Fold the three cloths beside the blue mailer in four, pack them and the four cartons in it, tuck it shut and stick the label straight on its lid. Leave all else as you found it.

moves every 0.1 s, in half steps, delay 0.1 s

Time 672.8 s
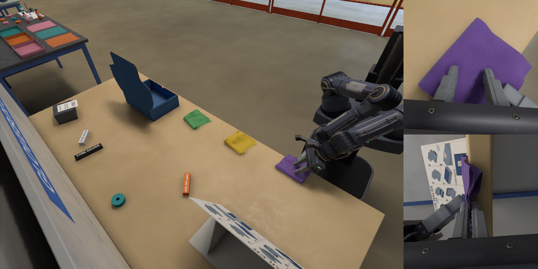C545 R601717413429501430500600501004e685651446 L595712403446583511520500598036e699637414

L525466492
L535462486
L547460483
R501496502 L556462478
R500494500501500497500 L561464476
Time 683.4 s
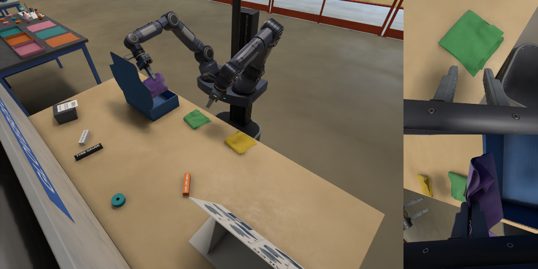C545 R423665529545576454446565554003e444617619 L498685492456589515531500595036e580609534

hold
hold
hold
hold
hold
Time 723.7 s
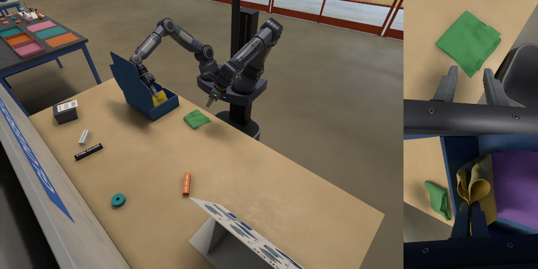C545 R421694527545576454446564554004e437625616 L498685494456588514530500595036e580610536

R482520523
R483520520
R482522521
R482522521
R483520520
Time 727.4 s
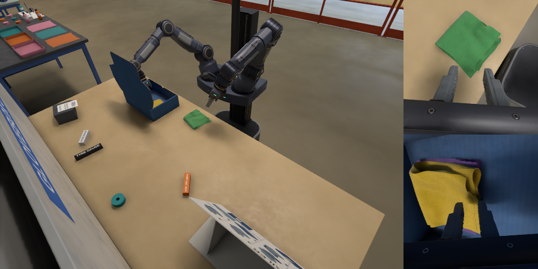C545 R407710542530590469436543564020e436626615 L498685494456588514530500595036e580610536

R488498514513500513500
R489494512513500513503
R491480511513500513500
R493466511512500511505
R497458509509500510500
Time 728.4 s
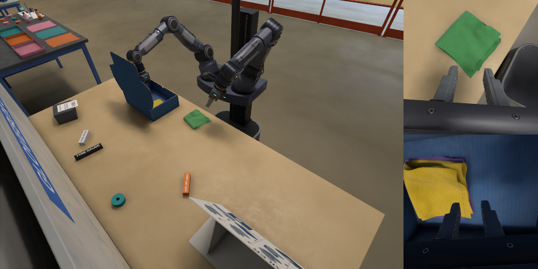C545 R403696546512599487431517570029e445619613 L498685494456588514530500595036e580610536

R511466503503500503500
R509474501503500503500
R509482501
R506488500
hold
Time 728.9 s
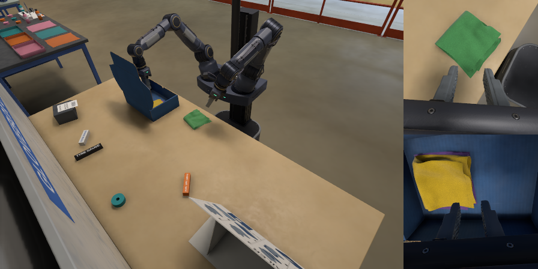C545 R405689546509599490430514570029e448617613 L498685494456588514530500595036e580610536

hold
R501498502
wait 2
B497505500
B492514500
B487525500
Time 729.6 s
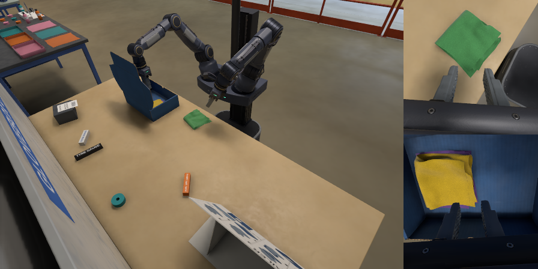C545 R406689546510599490430514570029e449617613 L499685494456589514530500595036e580610536

B482534500
B478541500
B474547500
B472552500
B470555500
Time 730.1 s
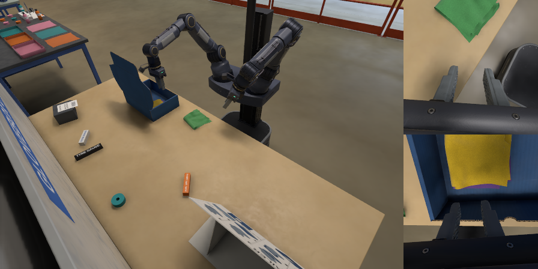C545 R434689541509599490430514570029e477617608 L527685488456588514530500595036e608609530

B469558500
B469557501
B470555501
B473549500
B477543500
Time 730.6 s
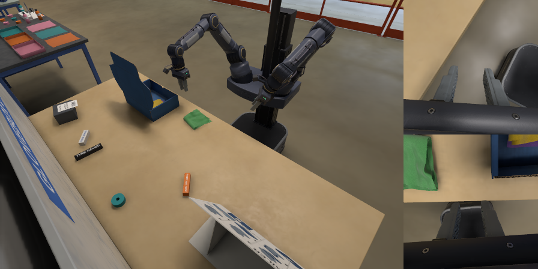C545 R468689533509599490430514570029e510617601 L561685481455588514530500595036e642610523

B481535500
B485527500
R499500504 B490519500
hold
hold
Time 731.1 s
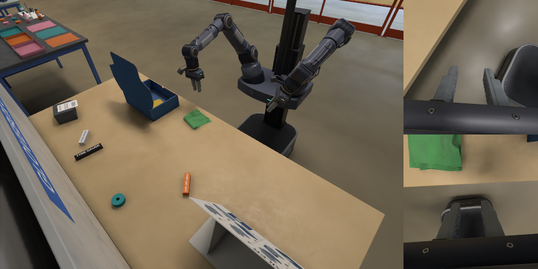C545 R483688531509599490430514570029e524617598 L576685478455588514530500595036e656610521

hold
hold
hold
hold
hold
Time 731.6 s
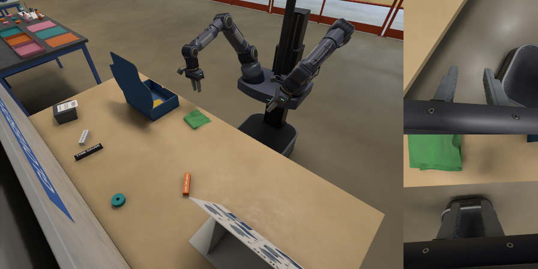C545 R482689531509599490430514570029e524617598 L575685478455588514530500595036e656610521

L499498503
R503498501498502501503 L496498501
R503498503497506499500 L490498501
R503498503497508499500 L484498501
R503498503496512499500 L477500501
R505498503493514498500 L475500502501498502500
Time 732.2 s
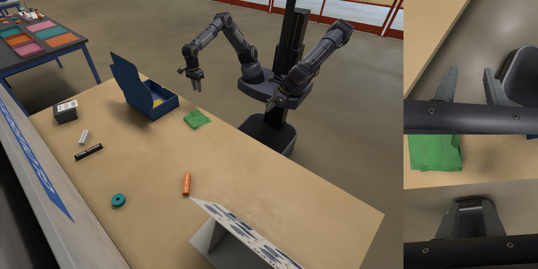C545 R483689531509599488434516573032e525616599 L572685478455588514530500595036e655610520

R506498504493516498500 L469500502
R506500506491520499500 L463500502
R508500504491522497500 L458500501
R510498505491526497503 L454500500499498503500
R512500504489528497500 L448502502
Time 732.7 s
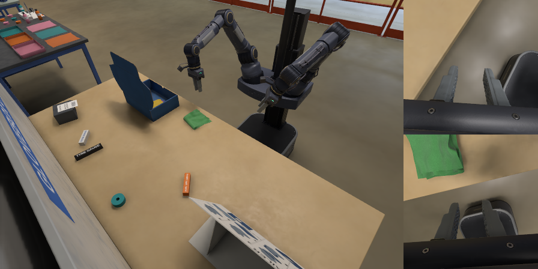C545 R484689532509597478448523583032e526614604 L562686478455588514529499596036e650612516

R514500504486528496500 L446502503501498502500
R513500502488530496500 L445502505501498502500
R515500501488530496504 L445504505501498504500
R515502501487530498500 L447506505
R514502504487530498500 L447506505499498503500
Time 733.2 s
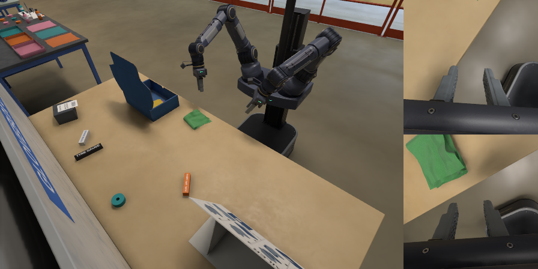C545 R488690532503593464477536591036e531609612 L545687479452587514527499596036e638616510

R516500503488530496500 L447506505499498503500
R515502501488530496503 L449506506
R515502501489530497500 L447506507501498502500
R515502501489530497500 L449508506
R517502501486530496500 L448508509499498504500
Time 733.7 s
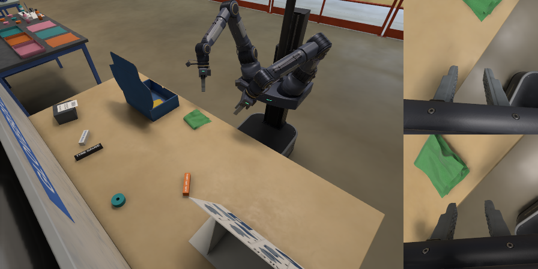C545 R492691532494589454505546589039e536606618 L531689480451586514526499597036e627621508

R517504501487530498500 L451508510
R518504503487528500500 L453508509501498502500
R517504501486528502504 L451510510501498502500
R517508501484528507500 L451512510499498503500
R520510498484526509506 L453510509499498503500
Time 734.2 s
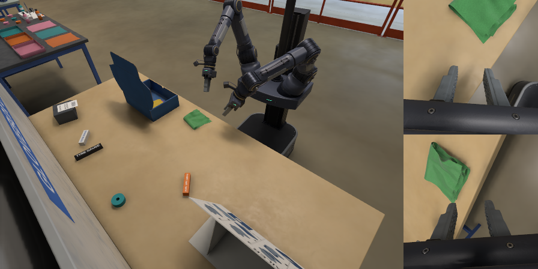C545 R496692532481582447525557578039e540604621 L518692483449585513525500597036e618625507

R524514496484526509500 L453510509501498504500
R528518495482526510508 L451512512501498504500
R528520495482526510500 L456512512
R528518495482526510500 L456512512499498503500
R525520494482528510500 L454512513
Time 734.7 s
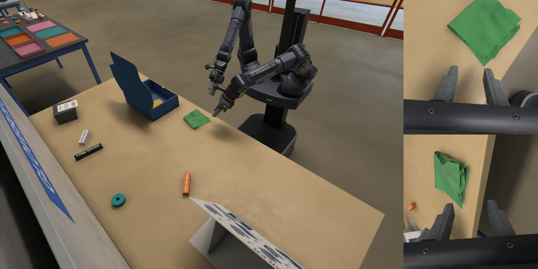C545 R502697531460571441537571560047e554601614 L504696485448584513523500597036e608631508

R520520496482526510504 L456512514499498503500
R516520499481524513500 L456514514
R513520500482522514500 L454514515501498502500
R512522498479512519500 L455514517501498502500
R511522496478504522500 L454514519
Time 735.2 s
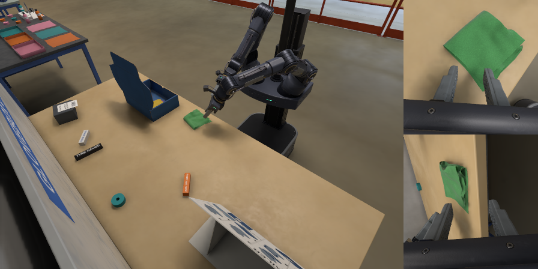C545 R507703529440554441539584538051e581607591 L492700489446584512522500598036e597638510

R510524497476500525500e544570410 L450516521499498503500
R510524497476500525503e540582409 L450520521
R508526498478500522500e535588415 L454524521
R508522498479500519504 L462522519
R506522500483500518500 L473522513
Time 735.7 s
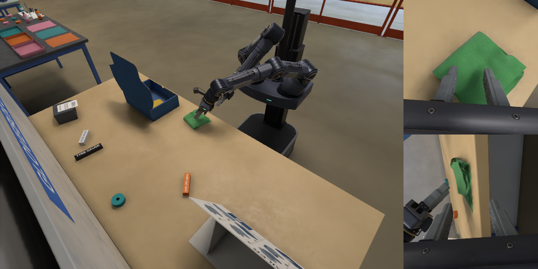C545 R509710528431527433519596519051e593626568 L479706494445583511521500598036e585649515

R506520500484500516500 L484520509
R504510501490500509500 L496512506
Le502514487
L501498502
Le503520482
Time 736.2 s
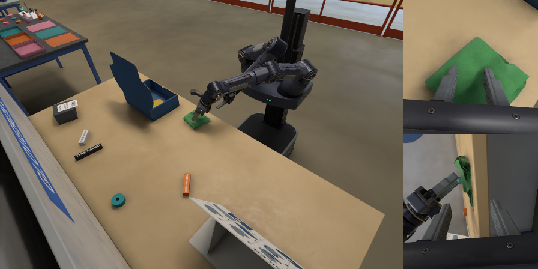C545 R510713528429514431510599510055e596641558 L476709496445583511521500598036e581655516

hold
R500500500 Le503518484
R500506500495500504500 L503506501
R502510499490500509500 L503516501
R503512501490500509500 L501520504
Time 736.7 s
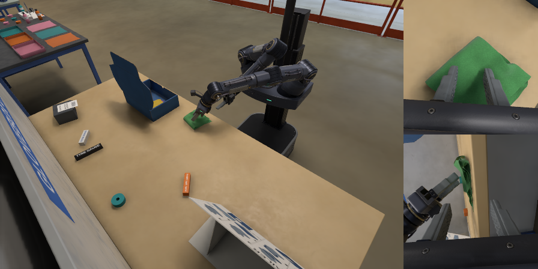C545 R510714528428509431507600506055e597646555 L476711496445583511521501598036e583659512

R503510501494500508500 L501516502
R501506502496500506500 L503510501
R501502502497500503500 L503506501
R501500502
hold
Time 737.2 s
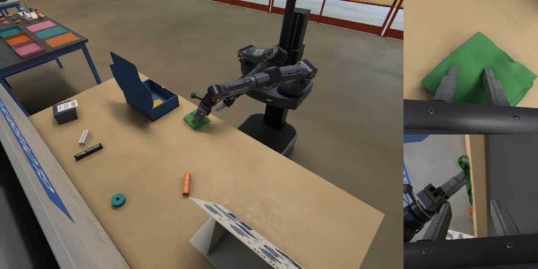C545 R510716528428504431503600503055e597652553 L476714496445583511521501598036e583660511

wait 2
L501502502
L503508501502502499500
L503508501
L503504501
L501502502
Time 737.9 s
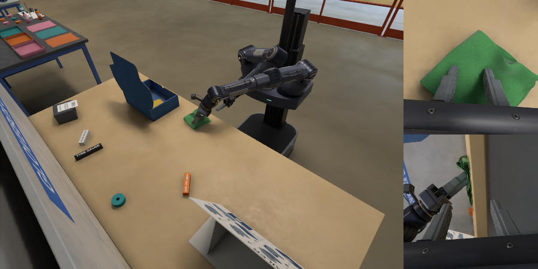C545 R510716528428504431503600503055e597652553 L476716496446583512521500598036e583661511

L501504502
hold
L503504501
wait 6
L503504503
L504504505
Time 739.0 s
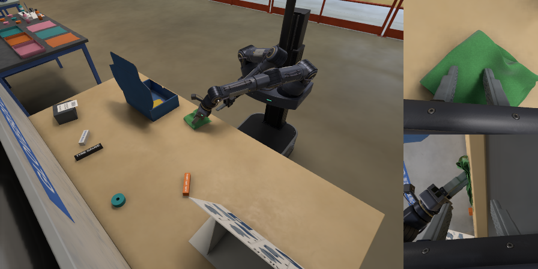C545 R510716528428504431503600503055e597652553 L476716496445583512521500598036e583661511

L506504506500498500500
L509504510
L513504513499498498500
L513504515
L513504515
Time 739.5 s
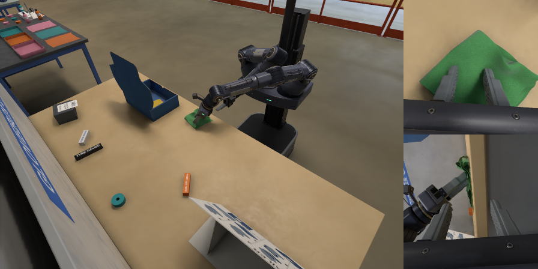C545 R510716528428504431503600503055e597652553 L477716497445583511520500598036e585658509

L513504515500498500500
L515504514
L515504514499498498500
L515504514
L514504517501498497500
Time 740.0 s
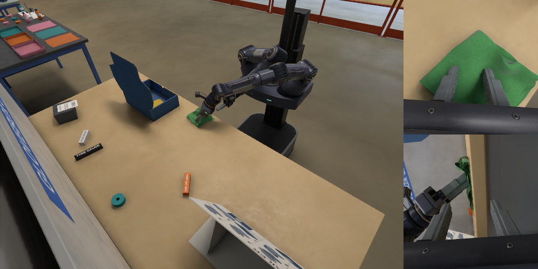C545 R510716528428504431503600503055e597652553 L481716500444583510518500598036e589653508

L516504516
L516504516500498500500
L513504515
L513504515499498498500
L514504517
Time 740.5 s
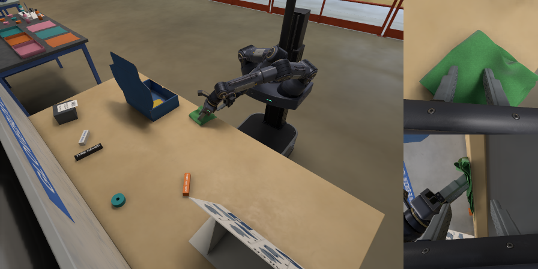C545 R510716528428504431503600503055e597652553 L484716504444582509516500599036e592648507

L516504516499498498500
L515504514
L513504515501498497500
L513504515
L513504515500498500500
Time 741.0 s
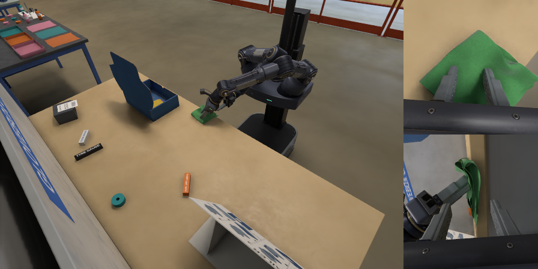C545 R510716528428504431503600503055e597652553 L487716507444583508514500599036e594644508

L510504511
L507504508
L506504506
L506504504499498498500
L503504503
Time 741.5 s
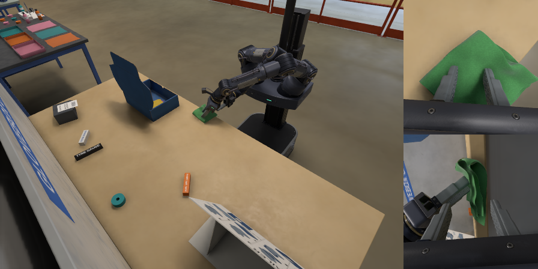C545 R510716528428504431503600503055e597652553 L489716509444582507513500599036e596641509

hold
hold
hold
R501502502497500503503
R501504502495500504506e486514490
R496508499494498506500
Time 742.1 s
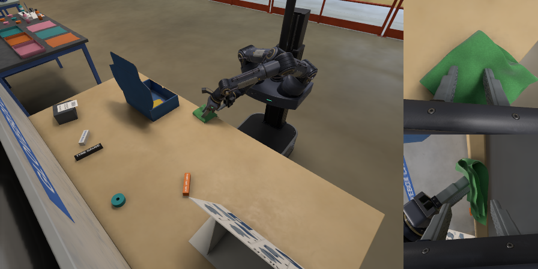C545 R510717528428502431501600501055e596653552 L489716509444583507512500599036e596641509

R492512496492500509509
R492514494490500509500
R487510494489500510500
R485504492490500509500
R484500489492500509500
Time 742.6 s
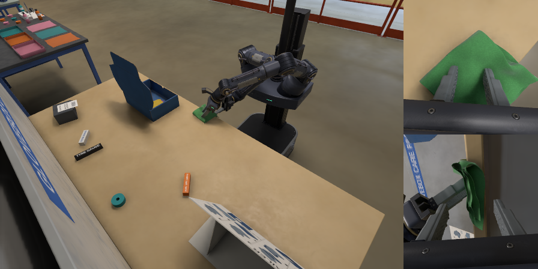C545 R507720526429489431492599493064e593664547 L489716509444583507512500599036e596641509

R482498483494498506500
R479498480495498504503
R474498477497500503500
R474498477497500503500e487512494
R479498482
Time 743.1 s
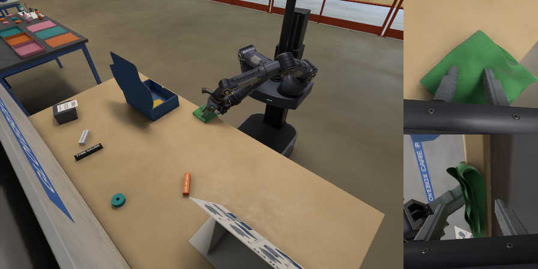C545 R501719520430483431488599488067e588668545 L489716509444583507512500599036e596641509

R487498487498500501500
R494498496
hold
hold
R501496502501502502488
R501496502501502502477
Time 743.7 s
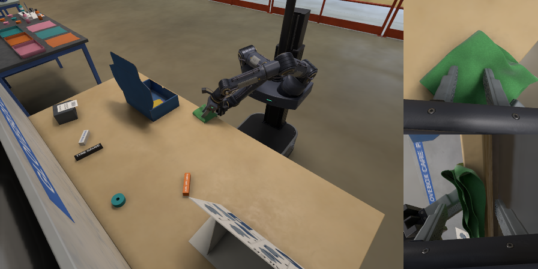C545 R499719518430482431488598487067e587669545 L489716509444583507512500599036e596641509

R501494502
R501494502500500500467
R503494503
R504494505501500497470
R506494506503500497500
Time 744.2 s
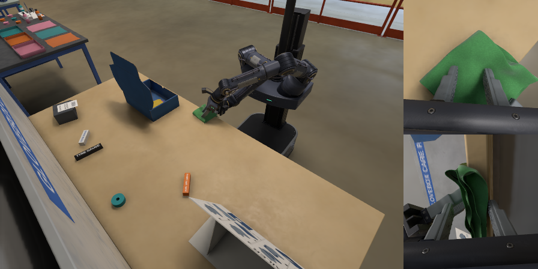C545 R499718519429482432487598488035e588667545 L489716509444583507512500599036e596641509

R506494506504500494492
R504496505508500491500
R501496502510500491494
R497496497510500491500
R494498494508500491500
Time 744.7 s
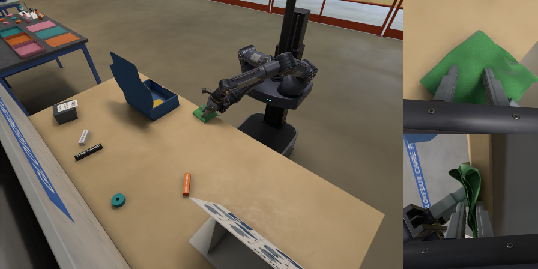C545 R500717519428491431493600494013e589661547 L489716509444583507512500599036e596641509

R491498492508500493500
R491498492506500494487
R494498496
R497498499501500497500
hold
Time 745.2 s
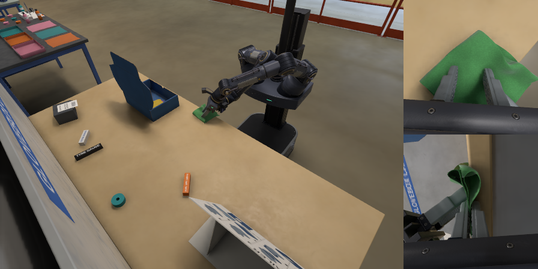C545 R498717517428499430499600499003e587656548 L489716509444583507512500599036e596641509

hold
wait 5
L503500503499502498500
L505494503499506498500
L506484500500508500500
L510474497500510500500
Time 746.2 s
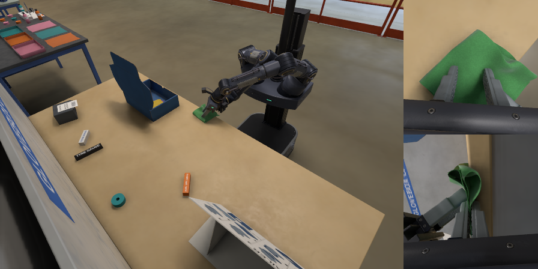C545 R498717517428500431500600500003e587655548 L490715509445583508515500599036e596641508

L515468495500510500500
L523466493500508500500
L535464486
R501498502 L544460481
R501496502 L554462478
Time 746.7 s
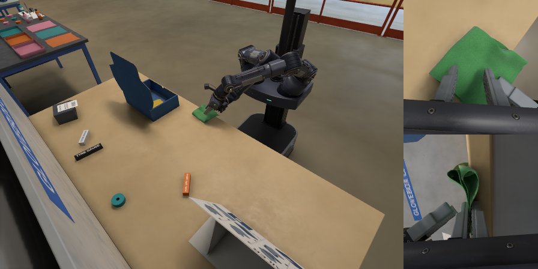C545 R498717517428500431500600500003e587655548 L496706506445583512521500598036e605636505

R501494502502500499500 L561464476
R502490499503500497500e506486506 L567468474
R504486499504500494500 L567472474
R504480501506500494500 L567474474
R502476499508500493500 L568476476
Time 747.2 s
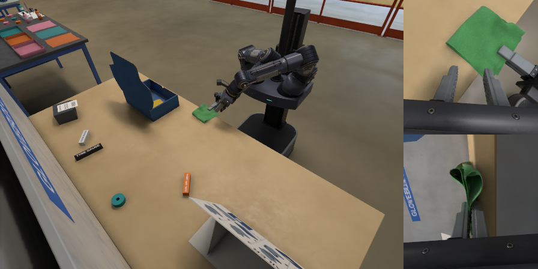C545 R498715517428503431502600502003e588652550 L511698499445583512521500598036e619629502

R502472499511500490500 L566478476501502497500
R504470499513500487500 L564480477501504496500
R502472499512500486500e494436540 L565482479499504496500
R500470500514500485500e493434544 L565482481499504496500
R498468501517500482500e486428555 L567482480499504496500
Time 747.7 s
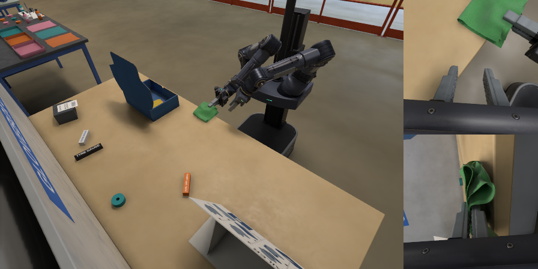C545 R498707516429519432514598514003e587632561 L531692491447584513523500597036e638623502

R497470499519500481500e480428561 L565484481499504496500
R494470496519500481500e474432563 L567484480498504494500
R494470496518500479500e470438562 L568484482498504494500
R494472496520500479500e465446560 L568486482501504496500
R494472496520500479500e460452559 L570488481501504496500
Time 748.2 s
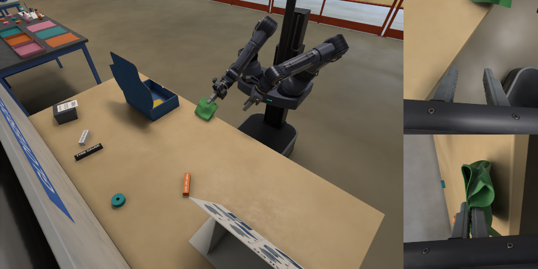C545 R497699515435543437531590530003e581614578 L550688485451586513527500596036e651619506

R495472497520500479500e459462555 L570490481499504496500
R496474499521498481500 L566492485499504496500
R497472499518488484500 L561492486499504496500
R499470498513480489500 L553494487499504496500
R498470501512476492500 L541498491
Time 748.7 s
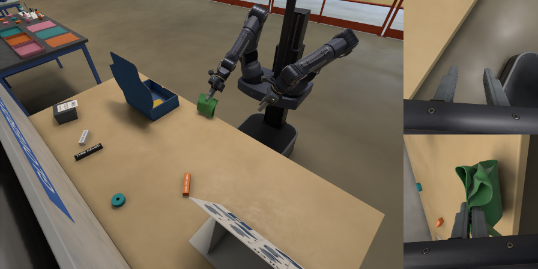C545 R496693513446563444543578546003e570606590 L566686480454588514530500595036e659617510

R500468500512474492500 L534498493
R498468501512474492500 L522498497499502498500
R498468501512474492500 L515498499
R498470501512474492500
R501472502512476492500
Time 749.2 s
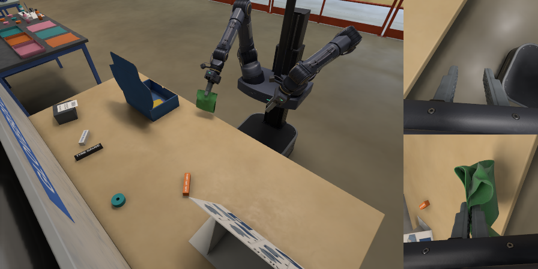C545 R495684513466574442534567566003e547603608 L574686478456588515532500595036e663616513

R501474504512476492500
R503478503510474492500
R503478503504472494500
R503478503501472497500
R503480503500472500500
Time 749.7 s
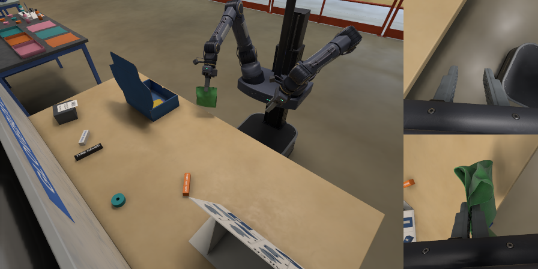C545 R496678513484580443522559577003e541605612 L574686478456588515532500595036e663616513

R504482501497470499500
R504482501497470499500
R503482503497472499500
R505482503497472499500
R505482503498472501500
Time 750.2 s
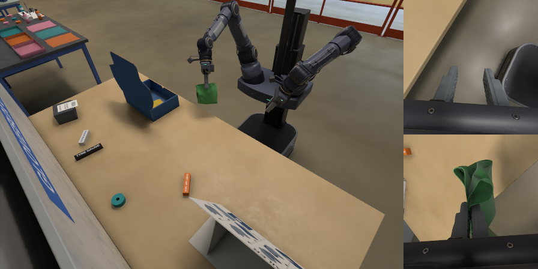C545 R496673513500580440501560580003e535607614 L574686478456588515532500595036e663616513

R503482503498470501500
R503484503497470499500
R504484505497472499500
R506486504498472501500
R506486504498472501500
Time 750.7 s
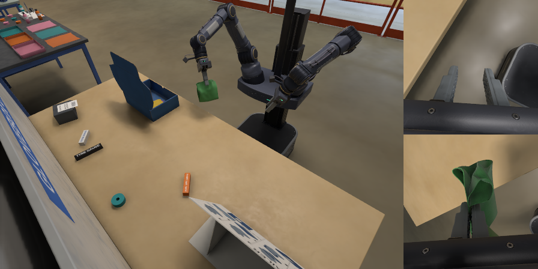C545 R497669514517579440480562576003e530609614 L574686478456588515532500595036e663616513

R505488503497472499500
R506488504499472498500
R504490505500472500500
R504492505498476501500
R504494505497478499500
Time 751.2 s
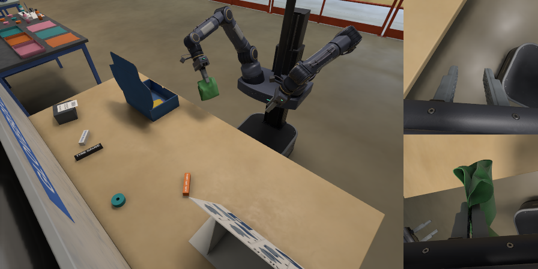C545 R498666515534578447459563566003e524613609 L574686478456588515532500595036e663616513

R504494505497480499500
R505494503498482501500
R503496503500486500500
R503498503500488500500
R501498504500490500500
